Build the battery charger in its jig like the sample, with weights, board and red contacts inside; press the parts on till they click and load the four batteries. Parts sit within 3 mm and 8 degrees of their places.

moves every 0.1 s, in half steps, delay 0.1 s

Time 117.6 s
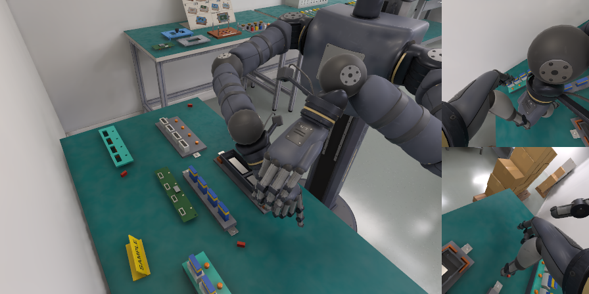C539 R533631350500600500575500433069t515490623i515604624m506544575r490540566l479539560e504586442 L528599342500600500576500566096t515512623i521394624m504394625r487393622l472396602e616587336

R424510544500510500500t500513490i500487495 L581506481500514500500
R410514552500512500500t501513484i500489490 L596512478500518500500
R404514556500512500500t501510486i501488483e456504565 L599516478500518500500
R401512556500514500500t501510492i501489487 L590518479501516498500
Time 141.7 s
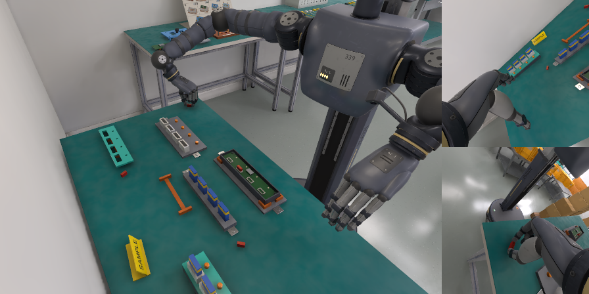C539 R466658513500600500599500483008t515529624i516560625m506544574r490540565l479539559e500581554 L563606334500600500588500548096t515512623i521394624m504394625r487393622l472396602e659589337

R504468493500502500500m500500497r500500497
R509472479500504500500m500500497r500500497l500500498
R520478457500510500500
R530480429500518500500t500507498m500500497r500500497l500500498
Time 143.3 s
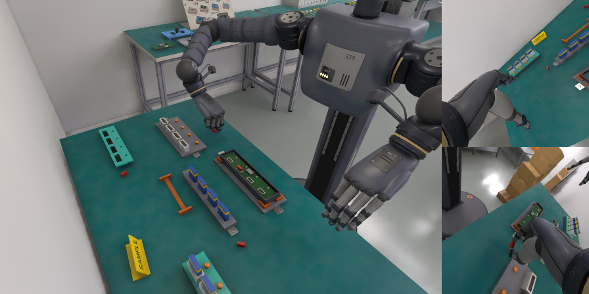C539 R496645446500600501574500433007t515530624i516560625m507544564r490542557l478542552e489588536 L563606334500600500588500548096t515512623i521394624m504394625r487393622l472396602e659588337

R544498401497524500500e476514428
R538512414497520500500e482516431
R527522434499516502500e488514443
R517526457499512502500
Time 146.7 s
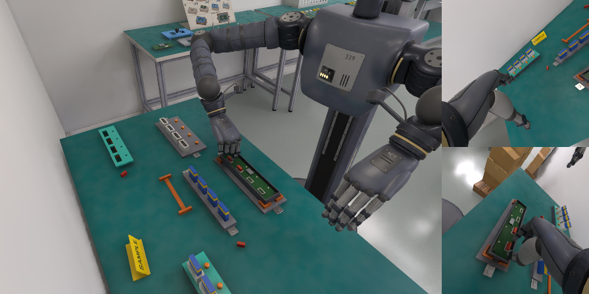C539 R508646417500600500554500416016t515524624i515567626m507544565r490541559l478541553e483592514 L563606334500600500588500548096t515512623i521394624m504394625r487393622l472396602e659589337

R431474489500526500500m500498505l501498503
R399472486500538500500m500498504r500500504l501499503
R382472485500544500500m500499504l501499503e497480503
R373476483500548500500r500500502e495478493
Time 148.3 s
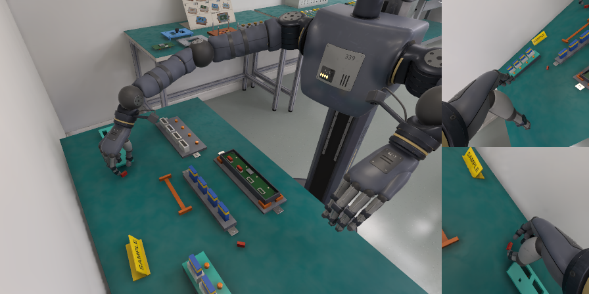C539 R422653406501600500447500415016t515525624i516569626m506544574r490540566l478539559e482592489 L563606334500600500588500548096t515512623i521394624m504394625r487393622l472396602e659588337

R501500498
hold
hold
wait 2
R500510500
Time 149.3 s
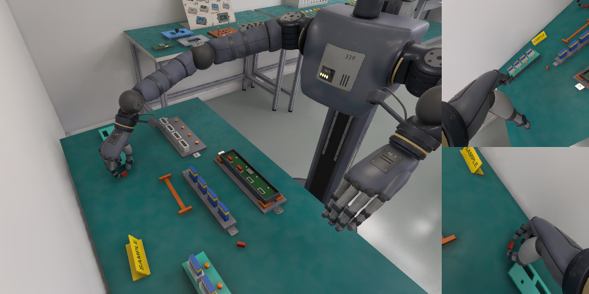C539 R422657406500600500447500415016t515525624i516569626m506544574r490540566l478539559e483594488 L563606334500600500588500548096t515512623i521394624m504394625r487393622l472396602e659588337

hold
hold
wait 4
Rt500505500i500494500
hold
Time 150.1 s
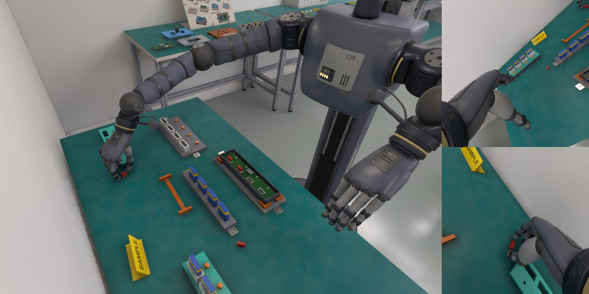C539 R422658406500600500447500415016t515525624i516569626m506544574r490540566l478539559e483595487 L563606334500600500588500548096t515512623i521394624m504394625r487393622l472396602e659588337

Ri500494500
Rt500504500i500493500
Ri500494500
Rt500501500i500497499
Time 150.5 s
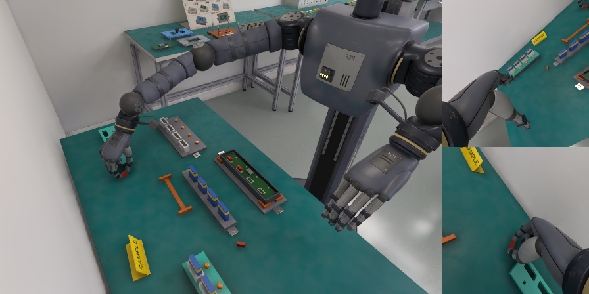C539 R422658406500600500447500415008t515530624i516563626m506544574r490540566l478539559e483595487 L563606334500600500588500548096t515512623i521394624m504394625r487393622l472396602e659588337

Rt501505498i501494497m500500499r500500499l501500499
Rt501507498i501492497m500500497r500500497l501500497
R502492501t501509498
R500476500m500500497r500500497l501500497
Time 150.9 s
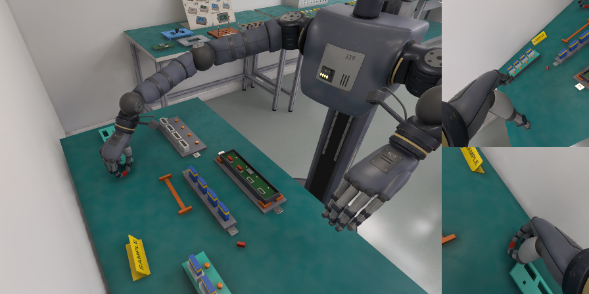C539 R422658406500600500447500415008t515530624i516561625m506544573r490540565l479539558e483595487 L563606334500600500588500548096t515512623i521394624m504394625r487393622l472396602e659588337

R508466499500498500500m500500497r500500497l501500498
R524466496500492500500t500507498m500500497l500500498
R549468491500484500500m500500497r500500497l500500498
R579468483500476500500e493482536
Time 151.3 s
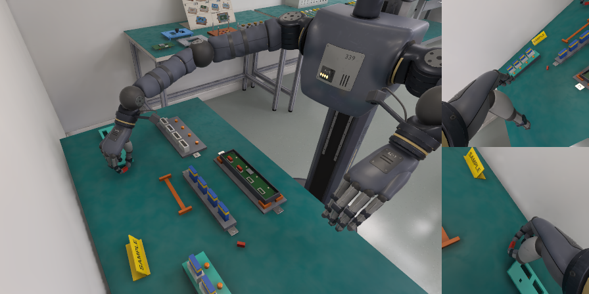C539 R424652405500600500449500414007t515530624i515561625m506544569r490540561l479539555e482592490 L563606334500600500588500548096t515512623i521394624m504394625r487393622l472396602e659588337

R606470479501468498500m500500497r500501498l500501498e495480537
R619470476500464497500
R621470476500464497500
R621470476501464498500t501508498m500500498r500501499l500501499
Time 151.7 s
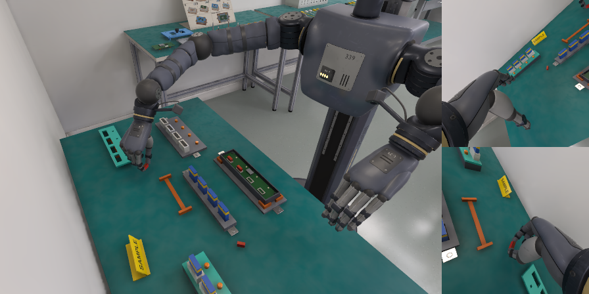C539 R445645401499600500470500405007t515530624i515561625m506544566r490541559l479540553e481589498 L563606334500600500588500548096t515512623i521394624m504394625r487393622l472396602e659588337

R623470475501462498500
R623470475500462497500e498488490
R623478475500462497500
R623492475500462500500
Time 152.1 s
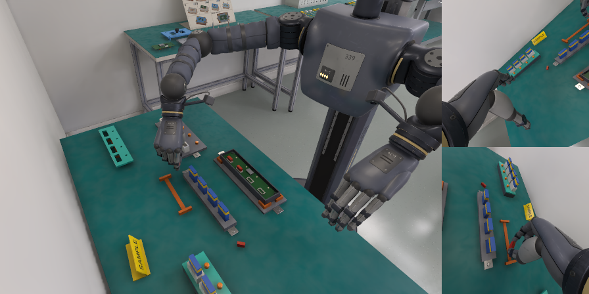C539 R472638396500600500497500400007t515530624i515561625m506544564r490541558l478541552e480587499 L563606334500600500588500548096t515512623i521394624m504394625r487393622l472396602e659589337

R624506473498462499500
R620518475500464497500
R620524475501464498500e507514454
R621526476500462500500e509512448
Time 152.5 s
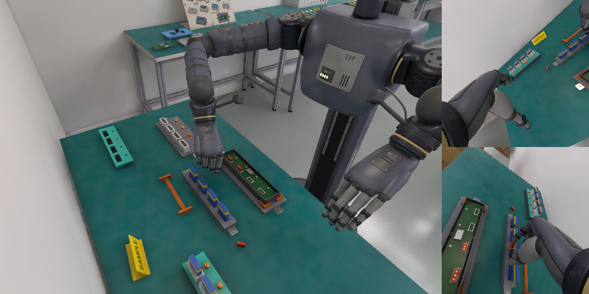C539 R499639390500600500525500403007t515530624i515561625m506544564r490541558l478541552e481589492 L563606334500600500588500548096t515512623i521394624m504394625r487393622l472396602e659589337

R613526477500466500500
R600526480500470497500
R575526485500476497500
R549526491500486500500
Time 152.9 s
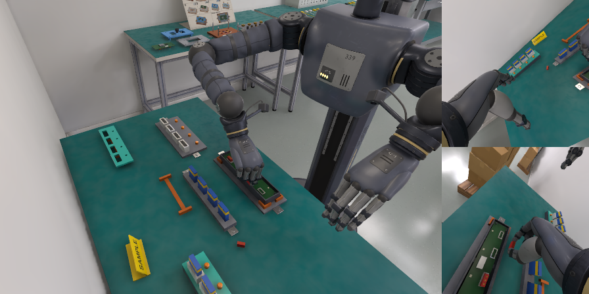C539 R524645385500600500549500413007t515530624i515561625m506544564r490541558l478541552e484593480 L563606334500600500588500548096t515512623i521394624m504394625r487393622l472396602e659588337

R527520496500492500500
R508510499
hold
hold
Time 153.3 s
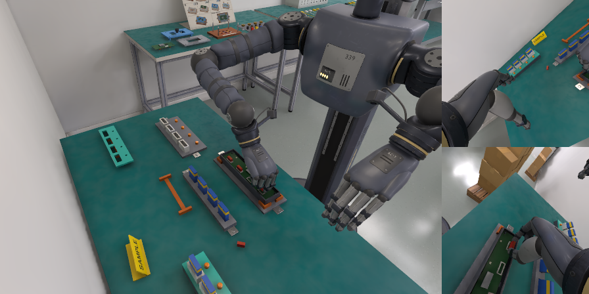C539 R531649384500600500556500417007t515530624i515561625m506544564r490541558l478541552e486596476 L563606334500600500588500548096t515512623i521394624m504394625r487393622l472396602e659588337

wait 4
R501500498
R501502498
R503504500
R502506501
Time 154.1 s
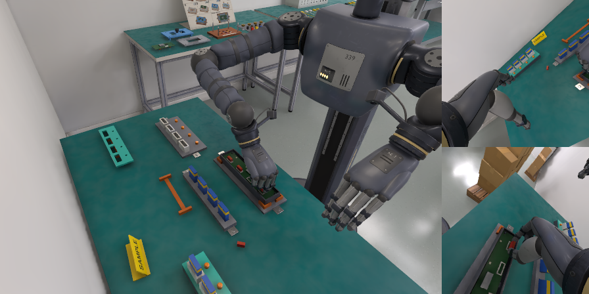C539 R531649384500600500556500417007t515530624i515561625m506544564r490541558l478541552e486596476 L563606334500600500588500548096t515512623i521394624m504394625r487393622l472396602e659588337

R500508500
R500510500
hold
R500502500
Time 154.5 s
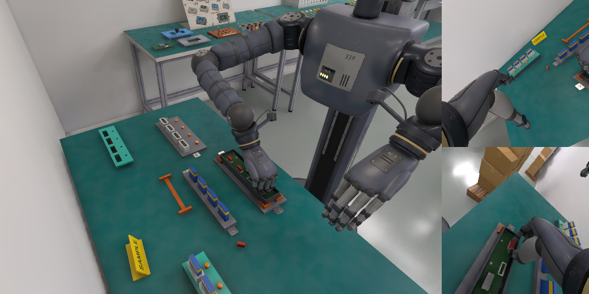C539 R531651384500600500556500417007t515530624i515561625m506544564r490541558l478541552e486597476 L563606334500600500588500548096t515512623i521394624m504394625r487393622l472396602e659588337

hold
hold
hold
hold
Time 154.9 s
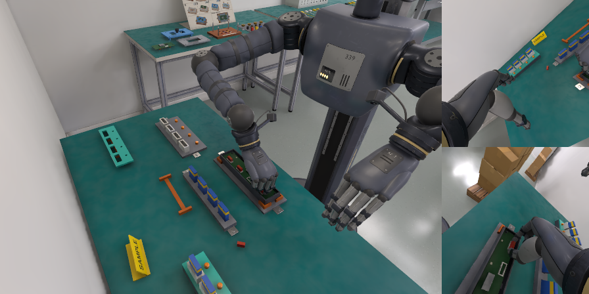C539 R531651384500600500556500417007t515530624i515561625m506544564r490541558l478541552e486597476 L563606334500600500588500548096t515512623i521394624m504394625r487393622l472396602e659588337

hold
Rt500504499i500496499
R500498500t500501500i500499500
R500496500t500498500i500501500
R500494500t500497500i500503500
R500484500t500496500i500504500
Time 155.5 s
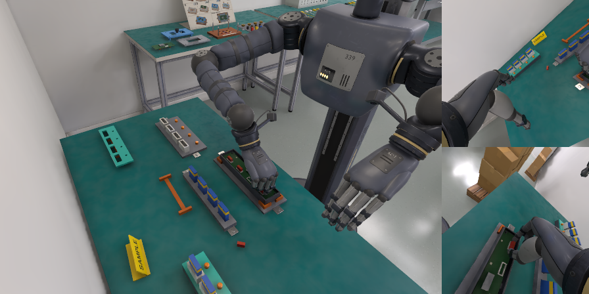C539 R531651384500600500556500417010t515528624i515562626m506544564r490541558l478541552e486597476 L563606334500600500588500548096t515512623i521394624m504394625r487393622l472396602e659588337

R499472502t500495500i499506500m500500502r500500502l500500502
R500478503t500498500m500498504
R502492501i500503500m500499507r500499506l501498505
Rl500499503
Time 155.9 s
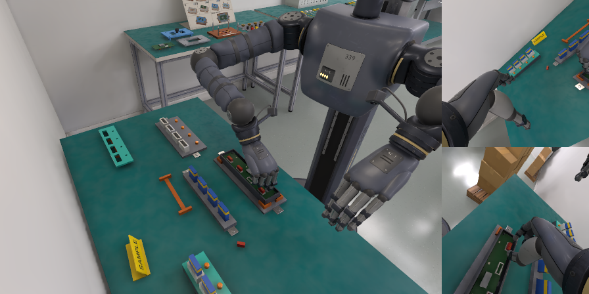C539 R531647384500600500556500417016t515524624i515568626m506543567r490541560l478541554e485595476 L563606334500600500588500548096t515512623i521394624m504394625r487393622l472396602e659588337

Rm500501504r500499505l500500503
Rm500500502r500500502l500500502
Rm500500502r500500502 Li499500500m500507500r500502500
Rm500500502 Li497500500m500533494r500520501l501508504
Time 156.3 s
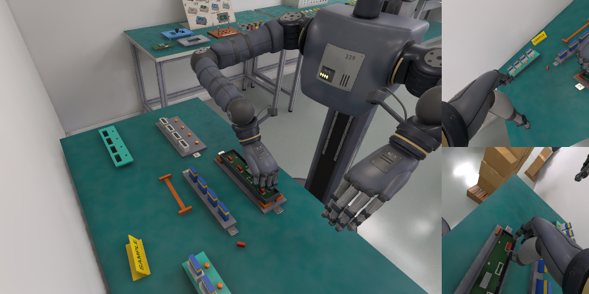C539 R531647384500600500556500417016t515525624i515569626m506543572r490540565l478540558e486595476 L563606334500600500588500548096t515512623i521394624m504394625r487393622l472396602e659588337

Rl500500501 Li495500500m501555473r501552487l503537506
Li495500500m502550457r502562457l507561486
Lm502527461r502541447l506553460
Ll505526456
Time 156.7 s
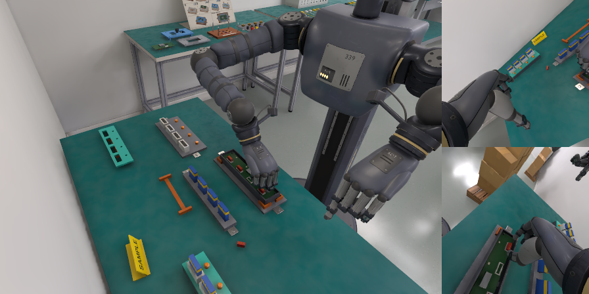C539 R531647384500600500556500417016t515525624i515569626m506543574r490540566l478540559e486595476 L563606334500600500588500548073t515512623i516395624m505453591r489456594l476449600e659588337

Lm500502493r501501488l501503474
Lm500501495r500500498l500500492
Lr500500498l500500498
Lm500500497r500500498l500500498
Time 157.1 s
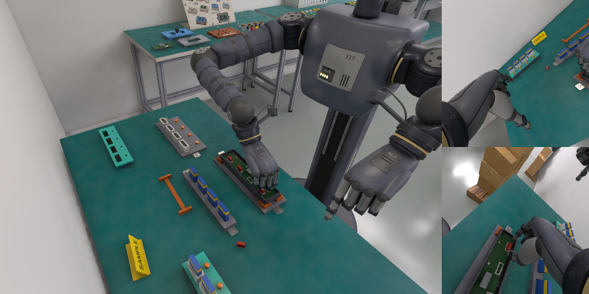C539 R531647384500600500556500417016t515525624i515569626m506543574r490540566l478540559e486595476 L563606334500600500588500548072t515512623i515395624m506457576r490460570l479461563e659588337

Lr500500498
Lr500500498l500500498
Ll500500498
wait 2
R491480514500504500500 L493502502500504500500t500498501i500506502
R480460530500508500500 L481510505500508500500t500490502i500516502
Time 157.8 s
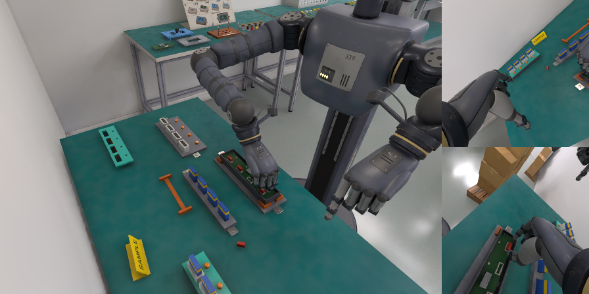C539 R531647384500600500556500417016t515525624i515569626m506543574r490540566l478540559e486595476 L563606334500600500588500548072t515512623i515395624m506456575r490460566l478461560e659588337

R463452557500516500500e476464569 L464524509500514500500t500488501i500516501
R446452583500522500500 L450538513500520500500t500487501i500511500
R438452597500526500500 L442548514500522500500i500510499
R435454602500528500500 L439552514500524500500i500512500
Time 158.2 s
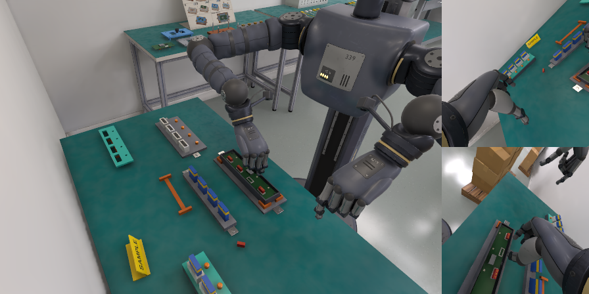C539 R523637396500600500546500411016t515525624i515569626m506543574r490540566l478540559e481589491 L556611336500600500592500538051t515501626i515412625m506456575r490460566l478461560e653592336

R436454605501530498500 L437552513500526500500t500497498i500512500
R434452607503528500500 L437554513500526500500t500493499i500512500
R433456606503528500500e528466625 L437554513499526502500t500490500i500505500e453520503
R435458602501528498500e539468621 L437554513499524502500t500489500i500505500e451522506
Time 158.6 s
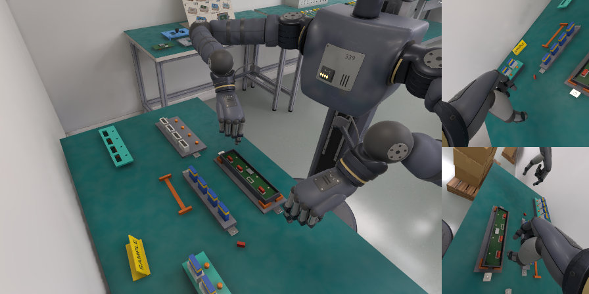C539 R509627419500600500526500403016t515525624i515569626m506543574r490540566l478540559e482583519 L542623338501600500598499520037t515493624i515426625m506457574r490460566l478461560e641599336

R443466593501526498500 L437552513499524502500t500489500i500503500
R450476578503520500500 L439554514500526500500t500490500
R465490554503514500500 L439552511502526501500t500497499i500506499
R480498530500510500500 L439552511500524503500t501484496i502519495m500500498r500500498l501500498
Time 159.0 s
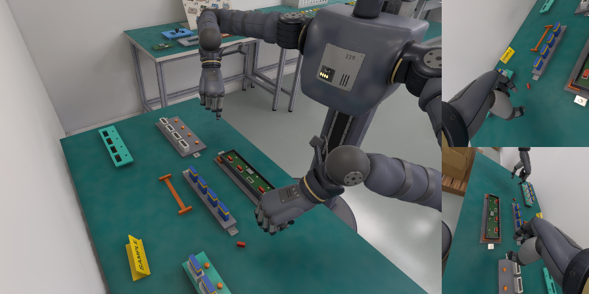C539 R496619439500600500507500400016t515525624i515569626m506543574r490540566l478540559e491578542 L528635341501600500600499500021t515480625i515430625m506457574r490460566l478461560e629604338

R490502512 L444554511499522502500t500498500i500502500m501500500r500499500l500500499
R496500505 L454554508500518500500t501486497i502510497m500500498r500500498l500500498
L469554506500512500500t499504502i498489503m500500501r500500501l500500501
L483550504499508502500
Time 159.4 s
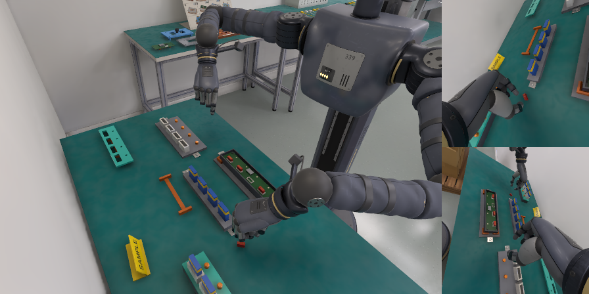C539 R493619443500600500502500400016t515525624i515569626m506543574r490540566l478540559e494577546 L516646344501600501599499483008t516471623i516440624m507457573r490460565l478461559e617608342

L493530502i498490502
hold
hold
hold
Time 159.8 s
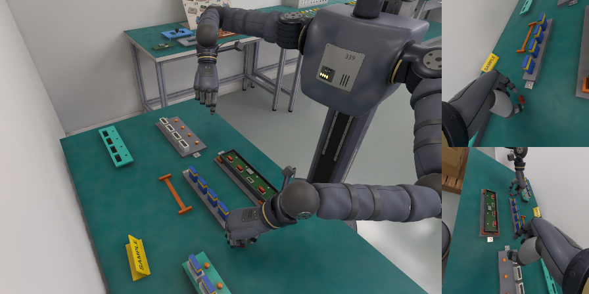C539 R493619443500600500503500400016t515525624i515569626m506543574r490540566l478540559e494577546 L514653344500600500598500480015t515475625i515432625m506457574r490460566l478461560e615611344

hold
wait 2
L498510499
L498520499
L500522500
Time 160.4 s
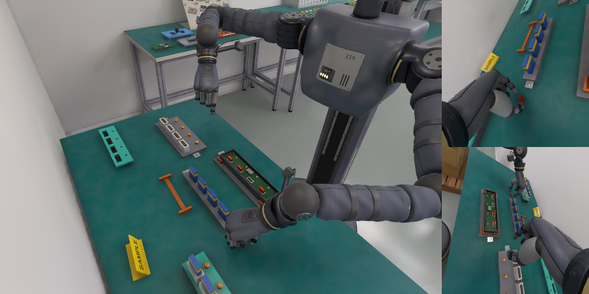C539 R493619443500600500503500400016t515525624i515569626m506543574r490540566l478540559e494577546 L513655344500600500598500480016t515475625i515431625m506457574r490460566l478461560e615612344

L500516500
L500508500
hold
hold
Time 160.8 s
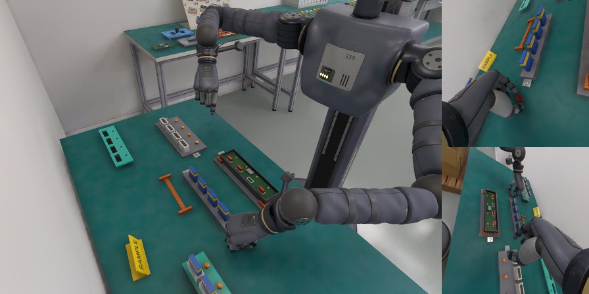C539 R493619443500600500503500400016t515525624i515569626m506543574r490540566l478540559e494577546 L513658344500600500598500480016t515475625i515431625m506457574r490460566l478461560e615613345

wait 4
Lt500493500i500505500
hold
Lt500494500i500506500
Lt500495500i501506500
Lt500499499i500502499
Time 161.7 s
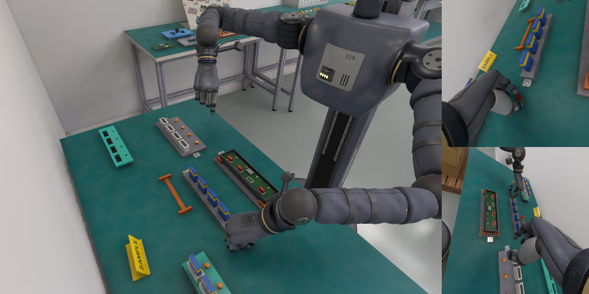C539 R493619443500600500503500400016t515525624i515569626m506543574r490540566l478540559e494577546 L513658344500600500598500480008t515469625i515436626m506457574r490460566l478461560e615613345

Lt501494498i501506498m500500499r500500499l501500499
Lt501492497i501507497m500500497r500500497l501500497
Li501507498
L500492500m500500497r500500497l501500497
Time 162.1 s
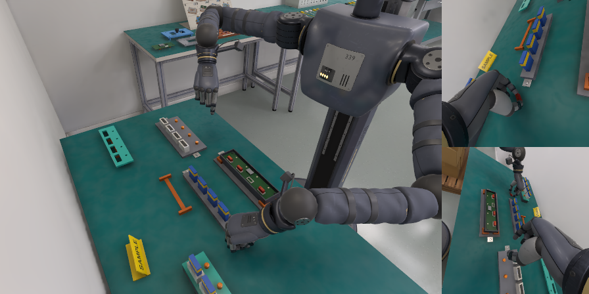C539 R493619443500600500503500400016t515525624i515569626m506543574r490540566l478540559e494577546 L513658344500600500598500480006t515468624i515437625m506456572r490460564l479461558e615613345

L500476500m500500497r500500497l501500497
L502454507500504500500m500500497
L505438522500510500500m500500497r500500497l500500498
L508432546500520500500
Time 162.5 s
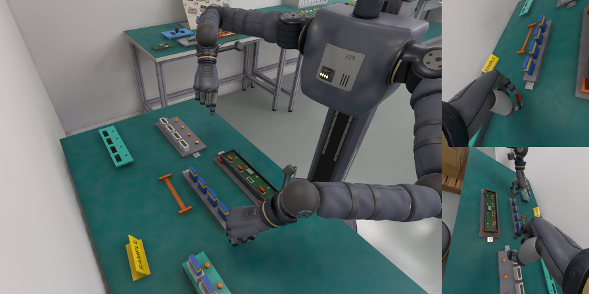C539 R493619443500600500503500400016t515525624i515569626m506543574r490540566l478540559e494577546 L514651345500600500598500478006t515468624i515437625m507456569r490460561l479461555e615611344

L515428575500532500500m500500497r500499498l500499499e496472489
L519452596500542500500
L521490609501548498500
L522520614501550498500m500499498r499499499l500499499
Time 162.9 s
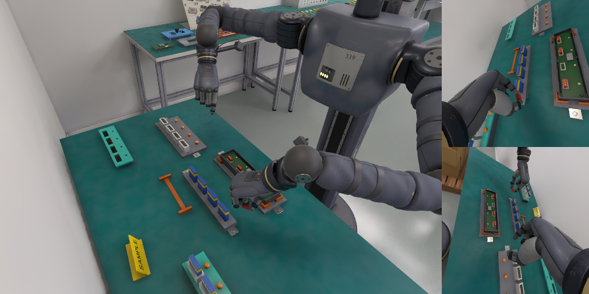C539 R493619443500600500503500400016t515525624i515569626m506543574r490540566l478540559e494577546 L517639362499600500589500454006t515468624i515437625m507456566r490459559l479460553e615607342

L520528613501550498500
L519526605501546498500
L520524592500540500500
L514526571500530500500
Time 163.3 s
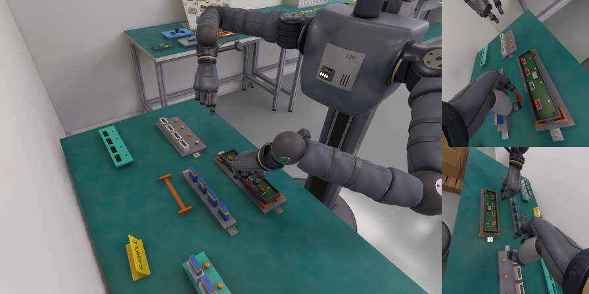C539 R493619443500600500503500400016t515525624i515569626m506543574r490540566l478540559e494577546 L521644386500600500566500425006t515468624i515437625m507455564r490459558l478459553e610611346

L508526546503520500500
L506520524501510498500
L502510510500504500500
hold
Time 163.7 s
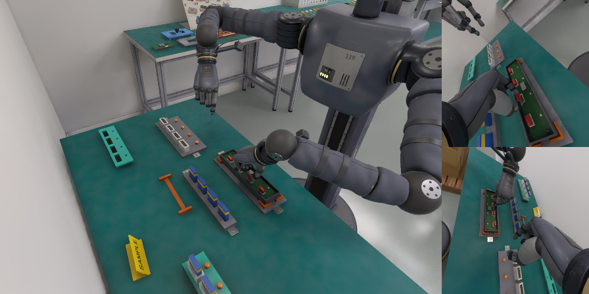C539 R493619443500600500503500400016t515525624i515569626m506543574r490540566l478540559e494577546 L523649395500600500556500417006t515468624i515437625m507455564r490459558l478459553e607615349

hold
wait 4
L501502498
L501506498
L501510498
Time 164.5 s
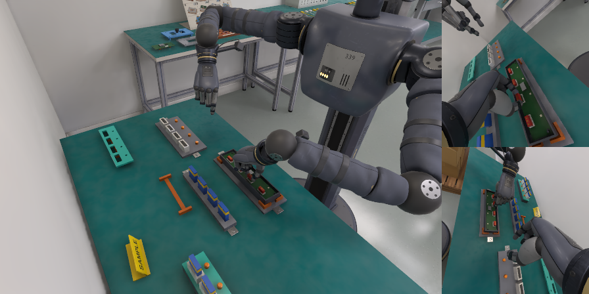C539 R493619443500600500503500400016t515525624i515569626m506543574r490540566l478540559e494577546 L523649395500600500556500417006t515468624i515437625m507455564r490459558l478459553e607615349

L500512500
hold
hold
hold
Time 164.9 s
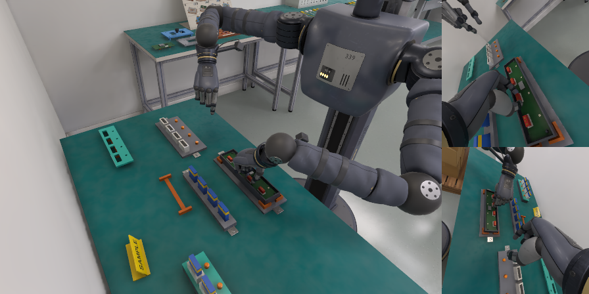C539 R493619443500600500503500400016t515525624i515569626m506543574r490540566l478540559e494577546 L523651395500600500556500417006t515468624i515437625m507455564r490459558l478459553e608616349

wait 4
Lt500497499i500504499
L500498500t500499500i500501500
Lt500501500i500498500
L500494500t500503500i500497500
L500482500t500504500i500496500
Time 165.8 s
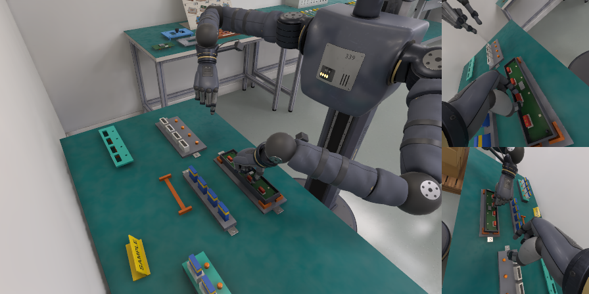C539 R493619443500600500503500400016t515525624i515569626m506543574r490540566l478540559e494577546 L523651395500600500556500417008t515469624i515436625m507455564r490459558l478459553e608616349

L503470497t500508500i500492500m500500502r500500502l500500502
L509474489t500508500m500502504r500500503l500500503
L515488479m500500506r500500504
L518502476t500503500m500500506r500500504l500500503
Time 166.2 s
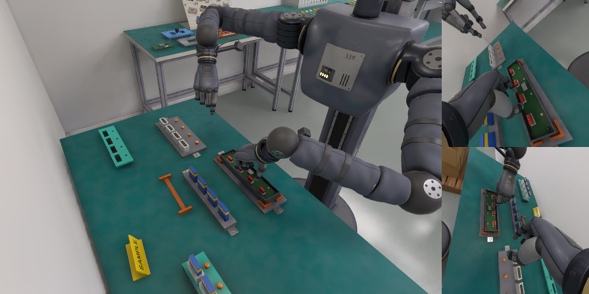C539 R493619443500600500503500400016t515525624i515569626m506543574r490540566l478540559e494577546 L524646394500600500556500417019t515476624i515429625m507456566r490459560l478459554e608614348

L516508477m500500506
L509510486r500500502
L501512496r500500502l500500501
L500518500
